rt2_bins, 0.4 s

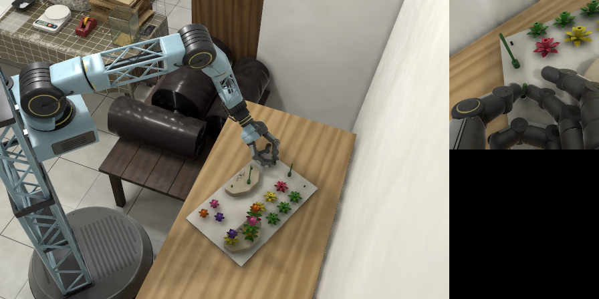R 821 -252 902, 25 -80 -54, -95 -9 -30, 2, tips 0 -15 175, 30 32 178, 0 10 178, -30 -25 119. Base. Camera 29 -1176 2470, 32 53 -79, 88 -47 4

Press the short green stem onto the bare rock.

0 132 127 145 138 160 129 255 128 128 128 128 128 128 128 128 128 128 128 128 128 128 128
